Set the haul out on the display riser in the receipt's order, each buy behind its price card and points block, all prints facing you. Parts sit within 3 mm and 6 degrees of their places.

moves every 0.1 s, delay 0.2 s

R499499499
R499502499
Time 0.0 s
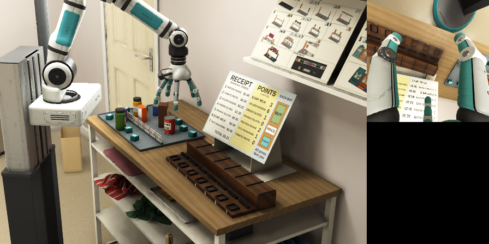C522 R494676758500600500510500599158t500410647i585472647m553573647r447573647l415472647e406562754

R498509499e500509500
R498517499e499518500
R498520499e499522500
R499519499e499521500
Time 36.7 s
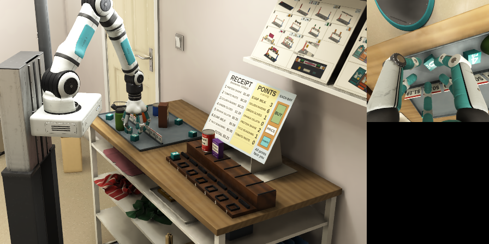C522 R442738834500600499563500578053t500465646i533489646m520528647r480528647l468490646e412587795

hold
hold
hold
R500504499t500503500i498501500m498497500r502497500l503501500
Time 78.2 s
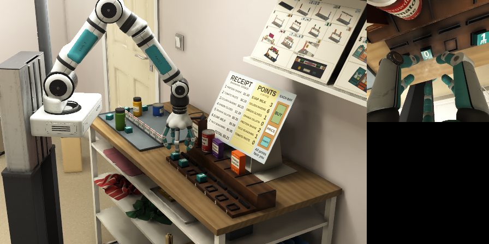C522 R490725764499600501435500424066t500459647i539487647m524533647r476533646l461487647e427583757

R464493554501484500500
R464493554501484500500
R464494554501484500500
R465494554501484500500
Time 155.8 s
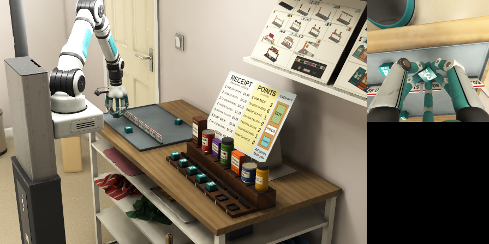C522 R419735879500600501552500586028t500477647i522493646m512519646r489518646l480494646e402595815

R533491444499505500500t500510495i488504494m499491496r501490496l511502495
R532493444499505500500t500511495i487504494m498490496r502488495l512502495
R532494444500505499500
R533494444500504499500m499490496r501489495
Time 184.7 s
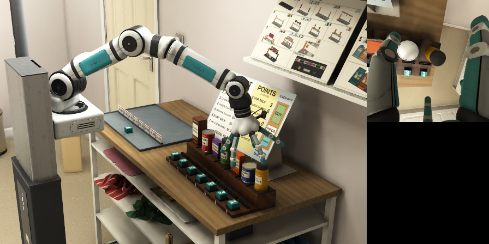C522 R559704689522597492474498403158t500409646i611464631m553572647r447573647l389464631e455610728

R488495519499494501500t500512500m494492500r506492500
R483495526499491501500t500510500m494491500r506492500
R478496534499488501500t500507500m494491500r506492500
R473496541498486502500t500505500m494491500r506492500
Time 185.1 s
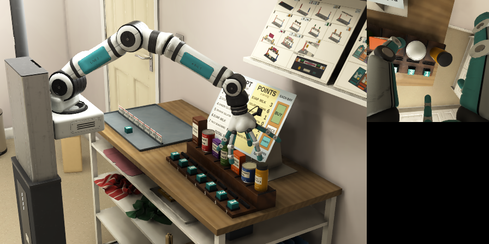C522 R555703697521597493482497402142t500423647i612463629m547564647r453564647l390465632e451603731

R470496547498484503500t500504500m493491500r506492500
R468497552498482503500t500505500m493492500r506492500
R467498553499482502500t500506500m493492500r506492500
R466498553499482502500t500507500m493491500r506492500
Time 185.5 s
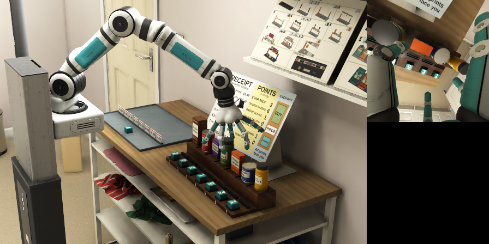C522 R542702717520598495507494400121t500429647i612463629m539554647r460555647l391465632e443591740

R466498553499482503500t500508500m494491500r506491500
R466498554499481503500t500508500m494491500r507491500
R467499554499481502500t500508500m493491500r507491500
R467499553499482502500t500508500m493490500r507491500
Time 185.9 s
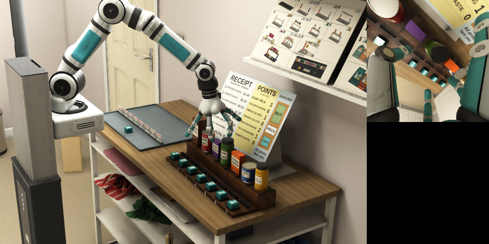C522 R527702741518598498535492407099t500438647i612463629m532544647r467545647l391465632e432582750

R466500553499482502500t500508500m493490500r507491500
R467500553499481502500t500509500m493490500r507490500
R467501552499481502500t500510500m493490500r507490500
R467501552500482501500t500511500m493490500r507490500
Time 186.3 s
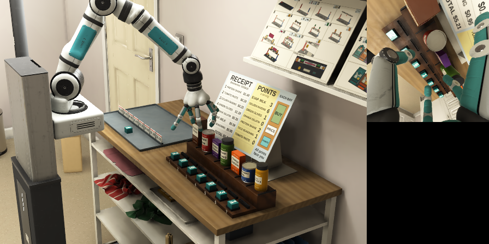C522 R512702764516599500560490421075t500448647i612463629m524533647r475535647l391465632e422577757

R467501553500482501500t500511499m493490499r507490499
R467502553500481502500t500511499m493490499r507490499
R467503553500481502500t500511500m493490500r507490500
R467503552500482501500t500511500m494492500r507490500
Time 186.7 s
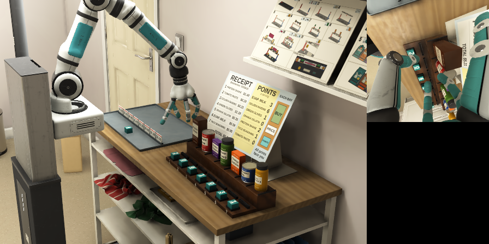C522 R498703788514599502580490441047t500461646i612463629m516522647r483524647l391465632e415575763

R467503552500482501500t500511501m497496500r503496500
R468504552501481501500t500511500m497497499r503496499
R468505553501481501500t500511500r502497500
R468506553500482501500t500502499m498497499r502497499
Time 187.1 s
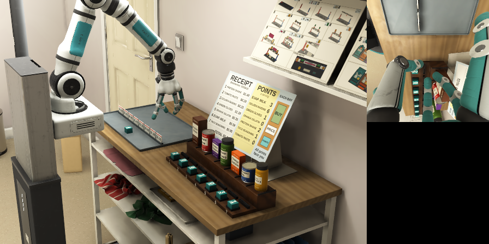C522 R483705811512599505594490466026t500475647i612463629m511515647r488516647l391465632e411574769

R468507552501482500500t500506496i499501502m495493496r506492496l499499499
R468507552501481500500t500502500i501500500m500499500r501499500l497499497
R468508552501481501500t500504499i500500501m499499499r502498499
R468510552501482501500t500508497i497501503m497496497r504495497l500500499
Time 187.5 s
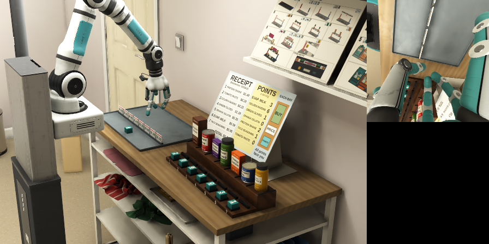C522 R468708835510599507599490494013t500482645i613463629m508510645r492510645l390464632e409576778

R468512552501482500500t500499501i499500500m501502501r499502501l497499497
R469514551501482500500r498502501
R470517549501483500500t500502499i499500500m499499499r501499499l497499497
R472519546502484500500t500499501i503499497m501502501r498502501l496499496
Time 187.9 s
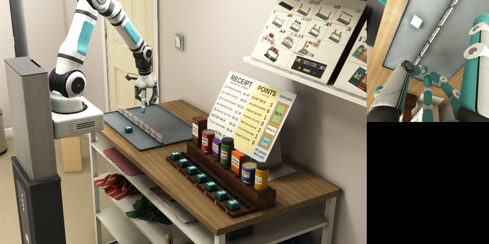C522 R454714858508599509597490522013t500483645i610464632m508511645r492511645l391465633e409580790

R475521541502485500500t500501500i504499496m500499500r501500500l497499497
R480523534501488499500t500504499i502499498m498497499r502497499l499499499
R485524525501491499500t500509495i498501502m495493496r505494496l502501502
R489523517501494500500t500499501i502499498m502503501r498502501l496499496
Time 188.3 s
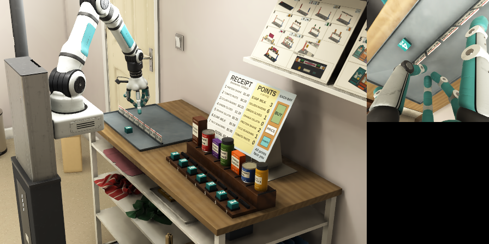C522 R443723876506599511590489542012t500485645i609465633m508511645r492511645l391465633e408588804

R493520509501496501500i504499497l496499496
R497515504l496499496
R499509501l498499498
R500503499i503499497m500501501
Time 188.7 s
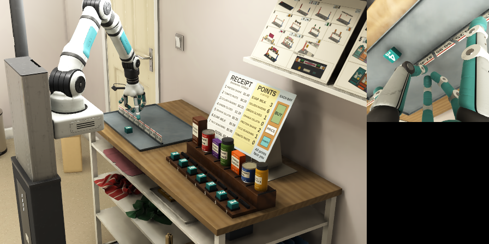C522 R439733882505599512587489548015t500484646i610464632m509513646r491512646l391465633e409594811

hold
Rl496499496
R500499499
hold
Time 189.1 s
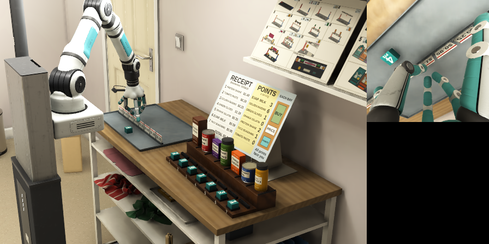C522 R439734882505599513587489548017t500484646i613463629m510514647r490513646l391465633e410595812

Rl498499498
R501499498
hold
R500499498l496499496
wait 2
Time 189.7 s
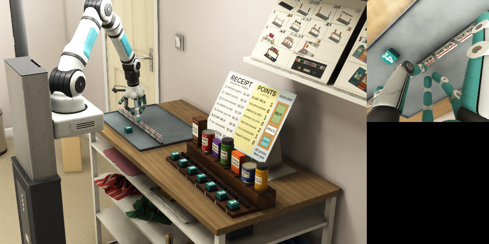C522 R440734882505599513587489548017t500484646i613463629m510514647r490513646l392465633e410595812

R499503498501500499500l498499498
R498508498l495498496
R498512498
R499513498l496499496
R500511498l498499498
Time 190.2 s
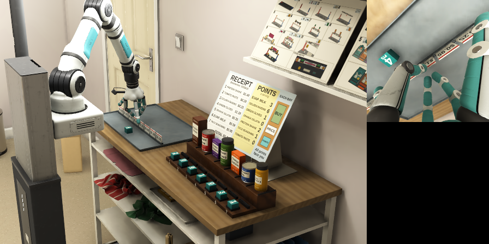C522 R439737881506599513587488548017t500484646i613463629m510514647r490513646l389464631e410596813

R500508498
R500503499
R499500499
hold
